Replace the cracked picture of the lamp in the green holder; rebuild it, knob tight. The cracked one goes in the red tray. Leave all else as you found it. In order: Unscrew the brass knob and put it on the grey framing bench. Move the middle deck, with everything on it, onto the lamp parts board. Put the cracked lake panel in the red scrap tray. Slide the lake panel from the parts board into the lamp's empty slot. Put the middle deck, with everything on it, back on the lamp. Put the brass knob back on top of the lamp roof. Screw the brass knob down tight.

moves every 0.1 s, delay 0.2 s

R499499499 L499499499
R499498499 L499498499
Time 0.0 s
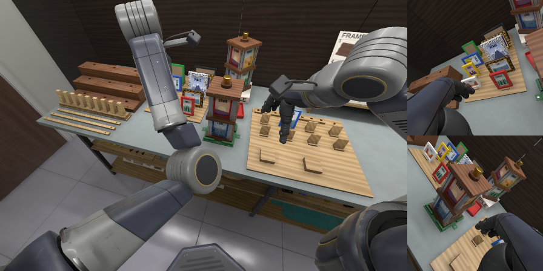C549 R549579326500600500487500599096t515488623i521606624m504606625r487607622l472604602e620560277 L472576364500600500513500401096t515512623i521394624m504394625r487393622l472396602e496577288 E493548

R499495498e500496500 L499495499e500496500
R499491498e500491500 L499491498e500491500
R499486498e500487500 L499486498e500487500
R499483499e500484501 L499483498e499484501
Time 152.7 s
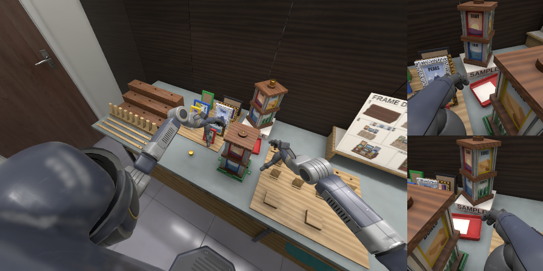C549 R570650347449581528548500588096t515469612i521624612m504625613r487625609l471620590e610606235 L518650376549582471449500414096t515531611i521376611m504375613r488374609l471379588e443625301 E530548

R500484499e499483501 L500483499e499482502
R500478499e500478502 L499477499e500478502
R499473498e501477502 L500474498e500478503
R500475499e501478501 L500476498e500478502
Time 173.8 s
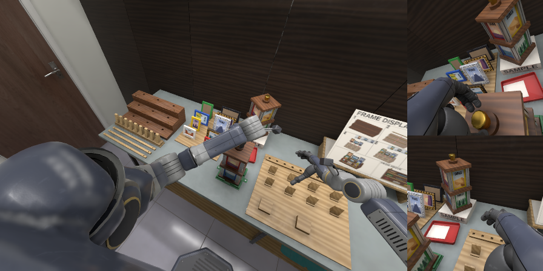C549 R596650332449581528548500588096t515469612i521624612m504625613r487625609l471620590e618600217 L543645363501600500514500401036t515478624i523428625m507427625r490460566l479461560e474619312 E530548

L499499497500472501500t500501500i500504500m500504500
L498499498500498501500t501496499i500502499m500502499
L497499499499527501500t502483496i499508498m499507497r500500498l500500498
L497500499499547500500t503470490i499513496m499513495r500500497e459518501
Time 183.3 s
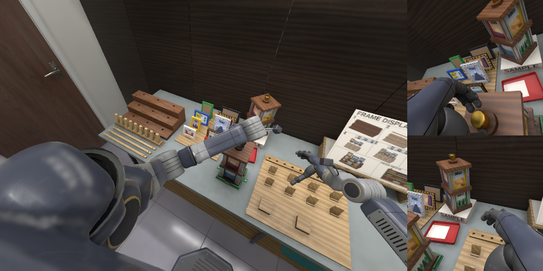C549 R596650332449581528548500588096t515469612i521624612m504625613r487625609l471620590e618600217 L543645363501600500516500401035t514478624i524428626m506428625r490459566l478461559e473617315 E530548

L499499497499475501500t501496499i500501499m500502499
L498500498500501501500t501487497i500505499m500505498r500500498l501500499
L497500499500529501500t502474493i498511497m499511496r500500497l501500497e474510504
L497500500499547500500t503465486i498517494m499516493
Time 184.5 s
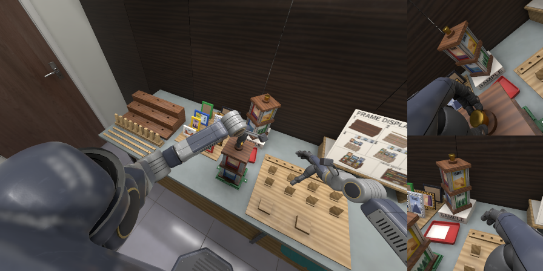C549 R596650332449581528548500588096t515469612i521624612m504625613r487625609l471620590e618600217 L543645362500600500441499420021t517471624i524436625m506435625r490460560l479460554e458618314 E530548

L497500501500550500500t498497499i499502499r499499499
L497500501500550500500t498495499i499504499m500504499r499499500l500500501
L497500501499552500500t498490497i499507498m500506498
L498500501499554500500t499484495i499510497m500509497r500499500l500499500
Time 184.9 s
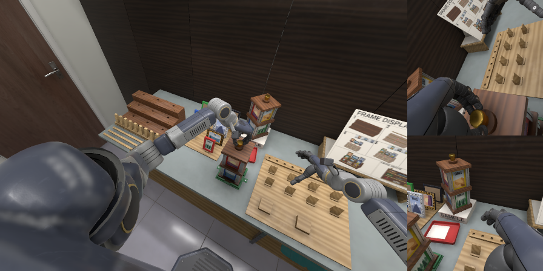C549 R596649332449581528548500588096t515469612i521624612m504625613r487625609l471620590e618600217 L543645362499600500401499483023t516472624i524434625m506434625r490459558l479459552e453611320 E530548

L498500501499551499500t499483495i499511497m500510497r500499499l500499499
L498500500500546499500i498511497m500510496r500499498
L498499500500538500500t500489497i499507498m500507498r500500499
L499499500500521500500t500498500i499501500m500502500r500500501
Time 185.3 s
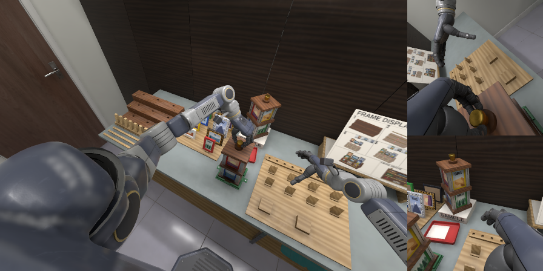C549 R596650332449581528548500588096t515469612i521624612m504625613r487625609l471620590e618600217 L543645363500600500418500557022t516471624i524435625m506434625r490458558l478458552e467599329 E530548

Lt500501500i500499500m500499500l500501501
L498499499500501500500t500502500i500497500m500497500r500500501
Lt500503500i500496500m500496500
Lt500504500i500496500m500496500
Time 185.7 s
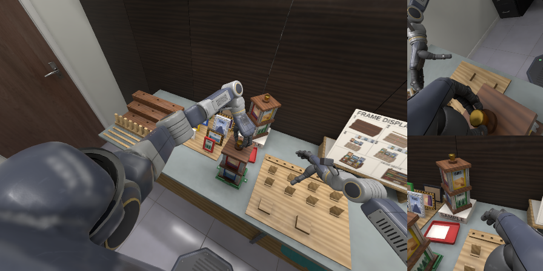C549 R595650332449581528548500588096t515469612i521624612m504625613r487625609l471620590e618600217 L543645363500600500443500582024t516472624i524434625m506433625r490457558l478459552e478591331 E530548

hold
L499499498r500501501l501500501
Lt500502500i500499500r500502503
Lr500501504l500500502
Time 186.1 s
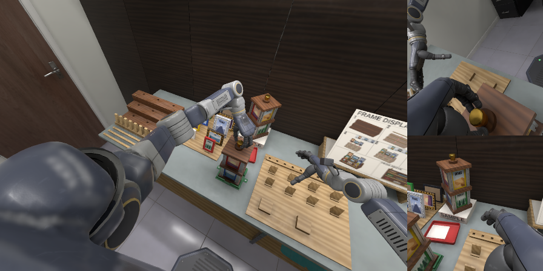C549 R595650332449581528548500588096t515469612i521624612m504625613r487625609l471620590e618600216 L543645363500600500443500582032t516476624i524429625m506428625r490458558l478459553e479590331 E530548

L498500499500495500500t499502500r500501505l501502503
L498500499500479500500r500501504l501502504e475514499
L498500499500464500500i499499500r500501503
L498499498500456499500r500500502
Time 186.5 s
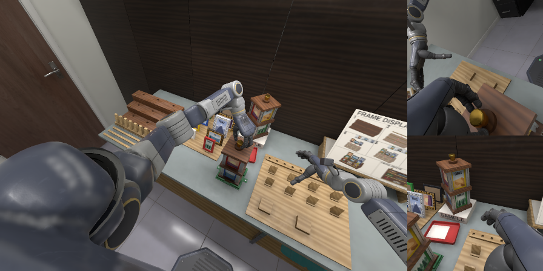C549 R595649332449581528548500588096t515469612i521624612m504625613r487625609l471620590e618600216 L543645363500600500441500580034t516477624i524428625m506428625r490459562l478460555e478591331 E530548

L498499498500450499500r500500502l500500502e458531483
L499499498500448500500
L501498498500449499500e481530475
L501498498500450499500
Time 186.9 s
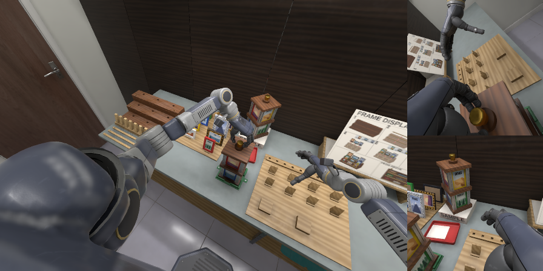C549 R596650332449581528548500588096t515469612i521624612m504625613r487625609l471620590e618600216 L542646362499600500404499528035t515478624i523428625m506428625r490460565l479461558e459604326 E530548

L500499499500450500500
L500500499500450500500
L500500498500449500500
L500500499500448501500
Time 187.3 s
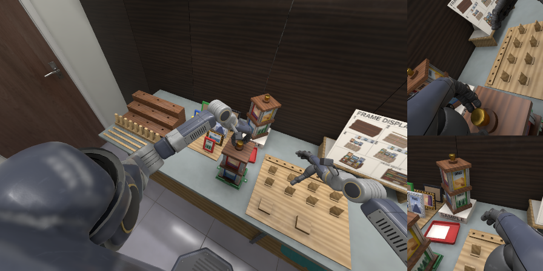C549 R596650332449581528548500588096t515469612i521624612m504625613r487625609l471620590e618600217 L543645363500600500411500453036t515478624i523427625m506428625r490460566l479461559e453616316 E530548

L500500499500447501500
L499500499500446501500
L499500499500445502500e546487508
L499500499500445502500t500496500i500505500m500505500
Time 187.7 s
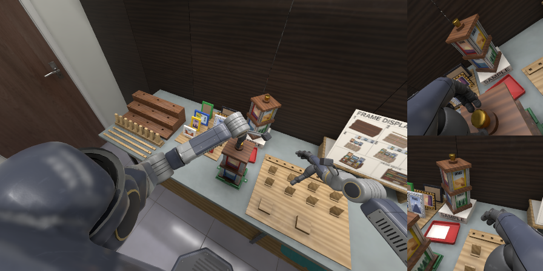C549 R596650332449581528548500588096t515469612i521624612m504625613r487625609l471620590e618600217 L543645363501600500470500404036t515478624i523427625m506428625r490460566l479461559e464620312 E530548

L499499499500445501500
L499499498499450501500t500499500i500505500m500505500
L499499497499470501500i501500500m500501500
L499499498500495501500t502490498i500504499m500504498r500500499l500499499
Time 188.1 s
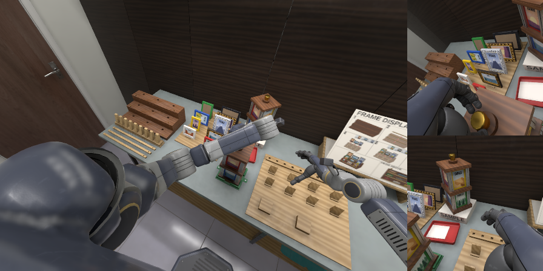C549 R595650332449581528548500588096t515469612i521624612m504625613r487625609l471620590e618600217 L543645363501600500551500414031t514477624i523431625m506431625r490460566l479461559e483614314 E530548

L498500499500524501500t503476494i499511497m500510496r500500497l500499498e479508503
L497500499500545500500t504465487i498517494m499516493l501500497
L496500499500553500500t503466486i498515495m499516493r500500497l501499497
L497500500500555501500i498515495m499516493r500500497e453515497
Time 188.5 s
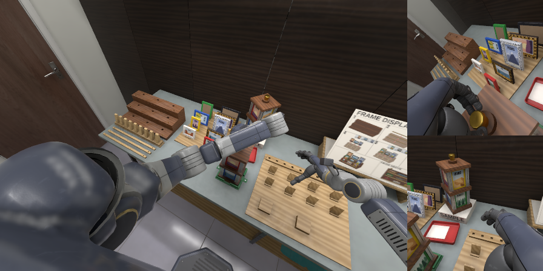C549 R595650332449581528548500588096t515469612i521624612m504625613r487625609l471620590e617600216 L543645363500600500559500419023t516473624i523435625m506435624r490460565l478461558e486612314 E530548

L497500500500556501500t501469487m500515494r500500497l501499498
L497500500500555500500t499472489i498513496m500513495r500500497l500500498
L497500500500555500500t498478492i498510497m500511496r500500497l500500498e465499501
L497500500500555500500t497483495i498508498m500508497l500500498
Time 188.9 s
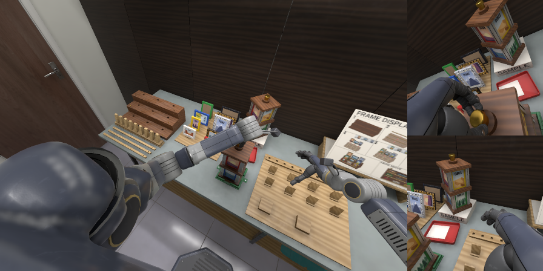C549 R596650332449581528548500588096t515469612i521624612m504625613r487625609l471620590e618600217 L543645362500600500481500402020t518471624i524436625m505436624r490460562l479460555e466619313 E530548

L497500501500553499500t497488497i499506499m500507498r500499497l500499498
L497500501499551499500t496492498i499504499m501505499
L497500501499551500500t496493498m501504499
L497501501500552500500t496495498i499503499r500499499l500499499
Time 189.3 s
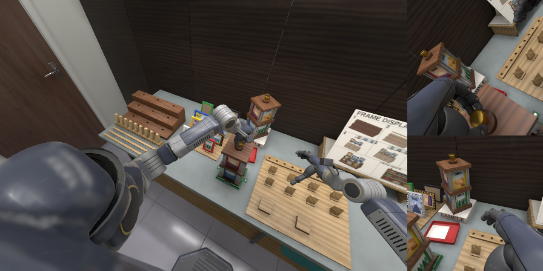C549 R596650332449581528548500588096t515469612i521624612m504625613r487625609l471620590e618600217 L543645362500600500415500447021t517471624i524435625m506435625r490460558l479460553e454617315 E530548

L497501501500553500500t497493498m500506498
L497501501499554500500t498490497i499506498m499507497r500499499
L498500501499551500500t499483495i499509498m499510496r499498499
L498500501500546499500t500480493i499511497m499512495
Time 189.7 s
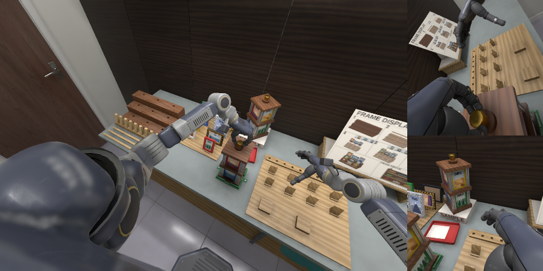C549 R596650332449581528548500588096t515469612i521624612m504625613r487625609l471620590e618600217 L543645362499600501402499522023t515472624i524435625m507434625r490459557l478458551e459607324 E530548

L498500501500538499500t500477492m500513495
L498499500500521500500t500479493
Lt499480494
L498499500500501500500t499481494i498510497m500512496
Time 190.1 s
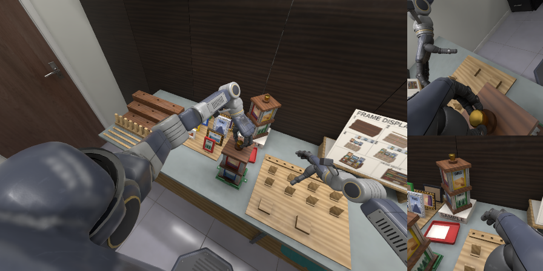C549 R595650332449581528548500588096t515469612i521624612m504625613r487625609l471620590e618600217 L543645363500600500438500579021t515471623i524435625m506434625r490457556l478458551e477593331 E530548

Lt499483495i498509498m500510497
Lt499486496i498507498m500509497
Lt500491498i499505499m500506498
Lt500498499i500501499m500502499
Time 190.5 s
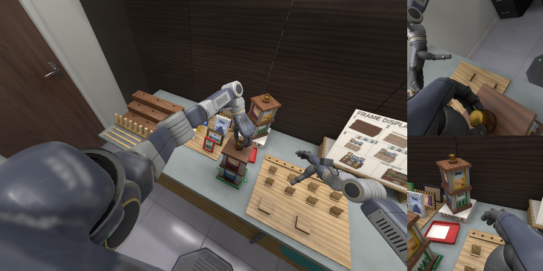C549 R596650332449581528548500588096t515469612i521624612m504625613r487625609l471620590e618600217 L543645363500600500443500582021t515471624i524435625m507434625r490457556l478458551e479591331 E530548

Lt500501500i500499500m500499500
Lt500502500i500498500m500498500
L498500499t500503500i500497500m500497500
Lt500505500i500495500m500496500r500500501l500500501
Lt500505500i500495500m500495500r500503503l501502503
Lr500502506l501503504
L499499498500495500500m500499500r500501504l500501504
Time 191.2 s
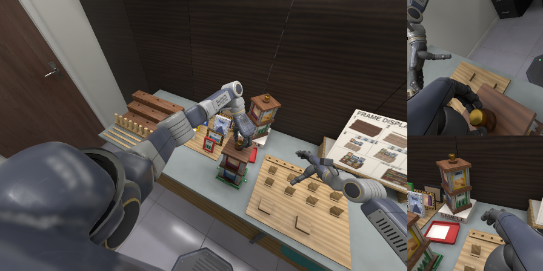C549 R596650332449581528548500588096t515469612i521624612m504625613r487625609l471620590e618600216 L543645363500600500443500582029t515475624i524431625m507430625r490457556l478458551e479591331 E530548

L499500498500479500500i499500500r500500503l500501502e475514499
L498500499500464500500r500500502l500500502
L497499498500455500500t500501501r500500502
L498499499500450500500r500500502l500500502
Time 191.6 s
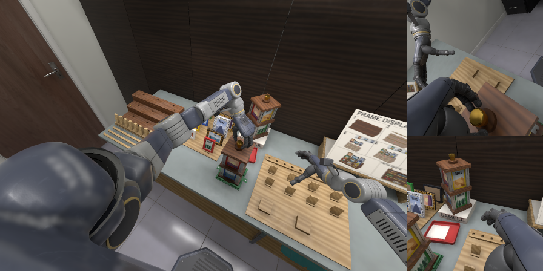C549 R595650332449581528548500588096t515469612i521624612m504625613r487625609l471620590e618600216 L543646363500600500432499573036t515478624i524427625m507427625r490459561l478460556e473594330 E530548

L499499498500448499500r500500502
L501498498500449499500r500500502l501500502e475524480
L501498498500450499500r500500502
L501499498500450500500
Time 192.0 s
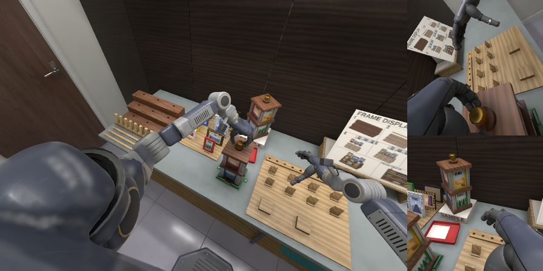C549 R596650332449581528548500588096t515469612i521624612m504625613r487625609l471620590e619600216 L543646362499600500400499509037t514479625i523428625m507427625r490459564l478461558e457609322 E530548

L500500499500450500500l500500501
L500500499500450500500
L500500499500448500500
L500500499500446501500e534500502
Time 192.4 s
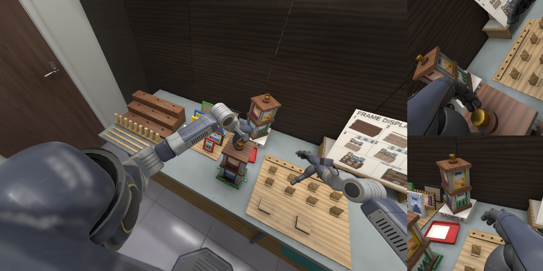C549 R596650332449581528548500588096t515469612i521624612m504625613r487625609l471620590e618600217 L543645363500600500422500438037t514479625i523428625m507427625r490459566l479461559e454617315 E530548

L499500499500445501500
L499499499500445501500
L499500499500445501500t501494500i500505500m500505500e551483505
L499500498499445502500
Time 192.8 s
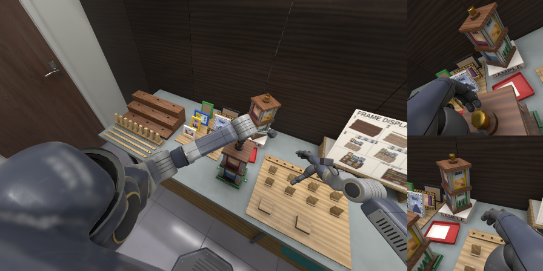C549 R596650332449581528548500588096t515469612i521624612m504625613r487625609l471620590e618600217 L543645363501600500491500400037t514479625i523428625m507427625r490459566l478461560e467618314 E530548

L499499498499450502500t500494500i500505500m500505500
L499499498500471501500t501497499i501500500m499500500
L498500498500496501500t502488497i500503499m499504499r500500499l501500499
L497500499499524500500t503478493i499509497m499508496r500500497l501500497e479508503
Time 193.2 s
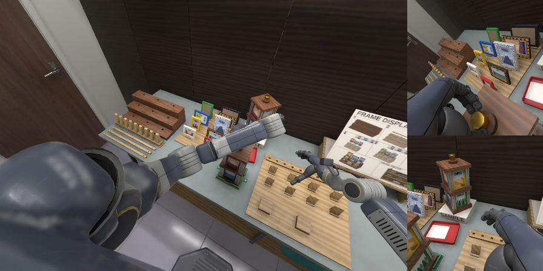C549 R595650332449581528548500588096t515469612i521624612m504625613r487625609l471620590e618600217 L543645363501600500566500424029t514476625i523432625m507432625r490459566l478461560e488611315 E530548

L497499500499545500500t504469488i498514495m500514494
L496499500500553500500t503468487i498514496m500513495r500500497
L496499500500555500500t502468487i498514496m500513495r500500497l501500498e452514498
L497499500500555500500l501500498e454509498
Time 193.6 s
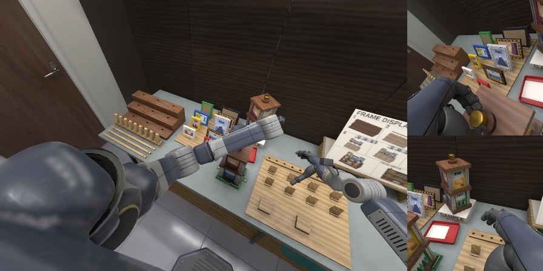C549 R595650332449581528548500588096t515469612i521624612m504625613r487625609l471620590e618600217 L543646362500600500542500409022t516471624i524435624m506435624r490459563l479461557e480614315 E530548

L498500500500555500500t501471488i498513496r500500497l500500498
L498500501500554500500t500475491i498511497m500510496l500500498
L497499501500553500500t498481494i499508498m500507498r500499497l500500498e471492507
L497499501500552499500t498484495i499507498m500506498l500499498
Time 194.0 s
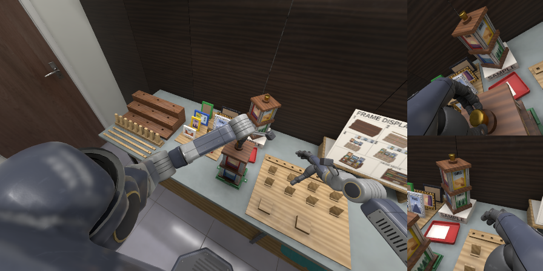C549 R596650332449581528548500588096t515469612i521624612m504625613r487625609l471620590e618600217 L543646362500600499462499408021t517470624i524435625m506435624r490460561l479461555e462619314 E530548

L498500501500551499500t497487496i499506498m500505498r500499498l500499498
L498500501500550499500t497488497i499505499r500499498
L498500501500550500500l500499499
L498500501500552500500t498485495i499507498m500507498r500499499l500499499
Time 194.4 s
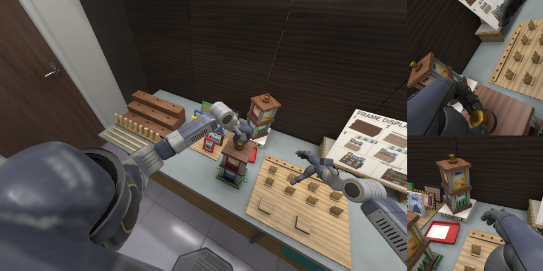C549 R596650332449581528548500588096t515469612i521624612m504625613r487625609l471620590e618600217 L543646362499600500408499462022t516471624i524434625m506434625r490459558l479460552e453614318 E530548

L498500501499554500500t498483495i499509498m500508498r499499499
L499500501499552499500t498484495i499508498
L499499500500547499500t499484495i499509498m500509497
L499499499500540499500t499488497i499506499m500507498
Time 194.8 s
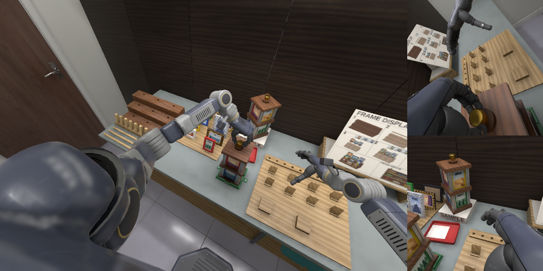C549 R596650332449581528548500588096t515469612i521624612m504625613r487625609l471620590e618600217 L543646363499600500407499538022t515470624i524434625m506433625r490458556l478459551e462603327 E530548

L499499499500525500500t500496499i499502499m500502499
L499499499500509500500t500501500i500499500m500499500
Lt500502500i500497500m500498500
Lt500503500i500497500m500497500
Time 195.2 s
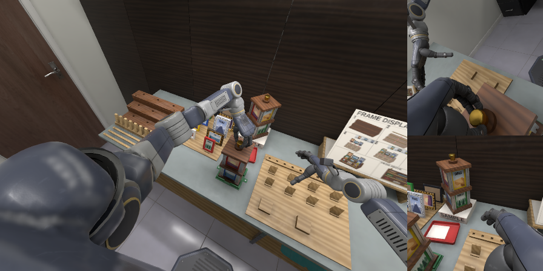C549 R595650332449581528548500588096t515469612i521624612m504625613r487625609l471620590e618600216 L543646363500600500442500581022t515471624i524434625m506433625r489457556l478459551e478591331 E530548

Lt500504500i500496500m500496500
Lm500496500
L499499498t500504500m500498500r500501502l500501501
hold
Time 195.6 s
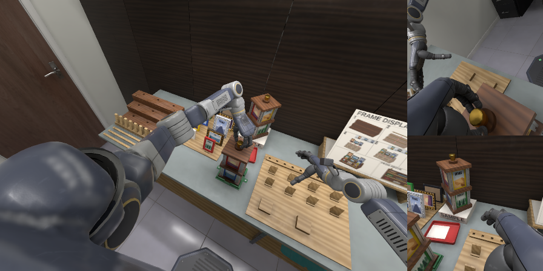C549 R596650332449581528548500588096t515469612i521624612m504625613r487625609l471620590e618600216 L543646363500600500443500582029t515474624i524430625m506429625r489457556l478459551e479591331 E530548

Lt500503500i499500500m500501500r501502506l501502505
L498499498500497500500r500501504l501501504
L498500499500483500500l501502504e479511500
L498500499500467500500r500500502l500500504
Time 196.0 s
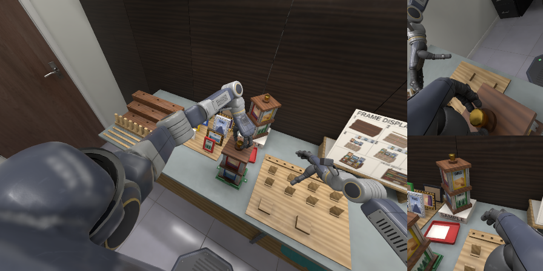C549 R595650332449581528548500588096t515469612i521624612m504625613r487625609l471620590e618600216 L543645363500600500443500582035t515477624i524428625m506427625r490459558l478460553e479591331 E530548

L498500498500457500500i500499500r500500502
L498499499500450500500r500500502
L499499498500448499500r500500502l501500501e463528480
L501498497500449499500r500500502l501500501e477529476
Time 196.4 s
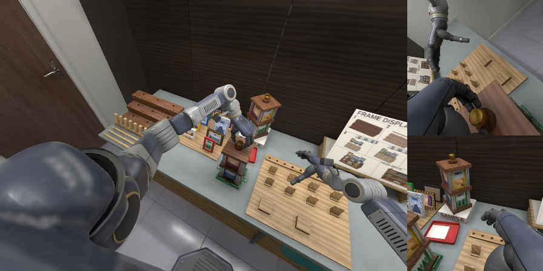C549 R595650332449581528548500588096t515469612i521624612m504625613r487625609l471620590e618600216 L542646362499600500414499550035t515478624i523428625m506428625r490459563l478461558e464600328 E530548

L501498498500450499500r500500502
L501499499500450500500
L500500499500450500500
L500500499500450500500
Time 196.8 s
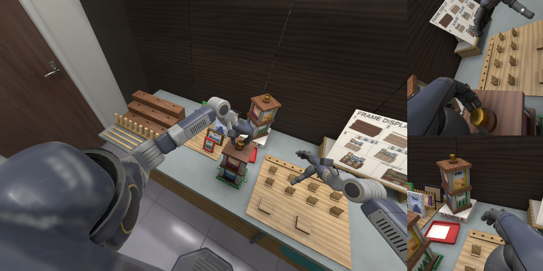C549 R596650332449581528548500588096t515469612i521624612m504625613r487625609l471620590e619600216 L543646362500600500403500475036t515478624i524427625m506428625r490459565l479461559e453613318 E530548

L499500499500448501500
L499500499500447501500
L500500498500446501500
L500500499500445501500
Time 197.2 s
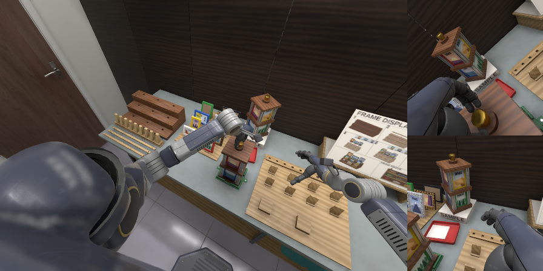C549 R596650332449581528548500588096t515469612i521624612m504625613r487625609l471620590e618600217 L543645363501600499448500414036t515478624i524427625m506428625r490459566l479461560e459619313 E530548

L499500499500445501500t500497500i500502500m500503500e549483507
L499499499500445502500t500490500i500511500m500510500
L499499498500447502500t500493499i500503500m500503500
L499499497499466501500t502481495i499507498m500506497r500500498l500500498
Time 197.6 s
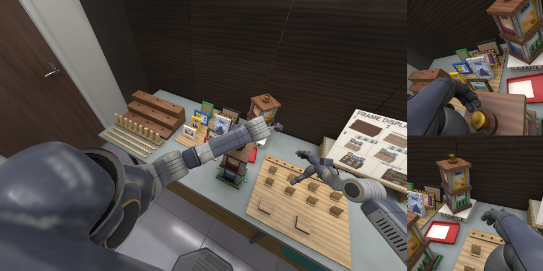C549 R596650332449581528548500588096t515469612i521624612m504625613r487625609l471620590e618600217 L543646363502600500528500404035t515478624i524428625m506428625r490459566l479461560e477617314 E530548

L498499498499490501500t504470489i498509496m499509495r500500497
L497500500499518501500t505467486i498513495m499512494l501500497
L496499501499542501500t505466486i498515495m499515494r500500497e463515503
L496499500500553500500r500500497l501499497e453517502
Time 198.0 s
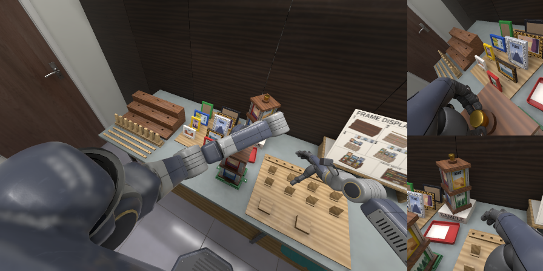C549 R595650332449581528548500588096t515469612i521624612m504625613r487625609l471620590e617600217 L543646363501600501570500429022t514472623i523434624m506434624r490459564l479461558e490611314 E530548

L497500500500555500500e452515498
L497500500500555501500r500500497l500500498
L498500500500555501500l500500498
L498500501500556501500t502467486i499516495r500499497l500500498e465500501
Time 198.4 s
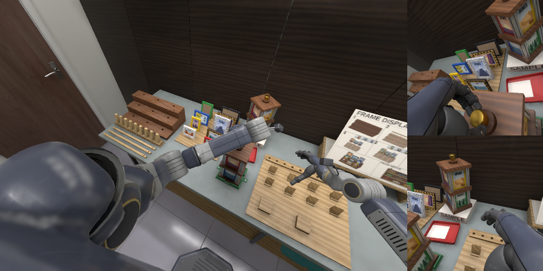C549 R595650332449581528548500588096t515469612i521624612m504625613r487625609l471620590e618600217 L543646363501600500506500400021t515471624i523435624m505436623r490460561l479460555e472618314 E530548

L498500500500556500500
L498500500500554500500t501467486m501513495l500499498
L498500500500551500500
L498500500500550500500r500499499
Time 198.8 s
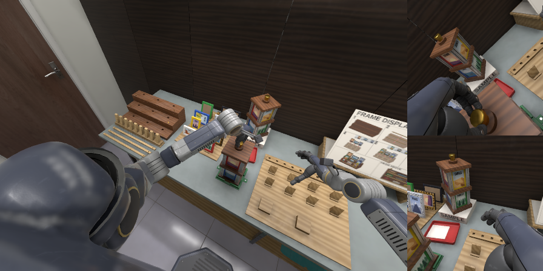C549 R596650332449581528548500588096t515469612i521624612m504625613r487625609l471620590e618600217 L543646362500600500430500428020t516470624i523434624m505436624r490459558l479460553e456619313 E530548

L498500500499551500500
L498500500499552500500
L498500500499554500500t502468486m499515494r499499499l500499499
L498500499499553500500
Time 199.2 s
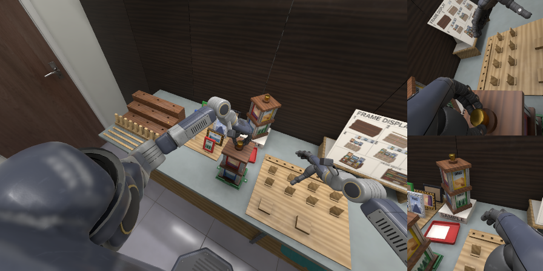C549 R596650332449581528548500588096t515469612i521624612m504625613r487625609l471620590e618600217 L543646363499600500400499496020t515470623i524434624m507435624r490458557l478459552e455611321 E530548

L499500499499548499500
L498500499500542499500
L498499498500527500500
hold
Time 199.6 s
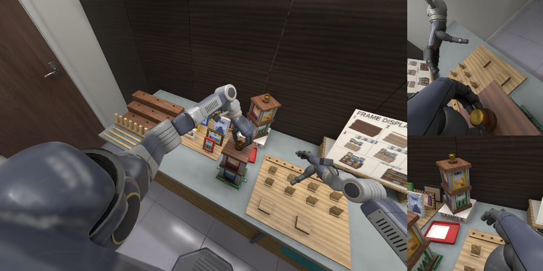C549 R595650332449581528548500588096t515469612i521624612m504625613r487625609l471620590e618600217 L543646363500600500425500566020t514470623i524434624m506435624r490457556l478458551e471597330 E530548

L498499498500503500500
hold
hold
Lt502474490i498513496m499513495
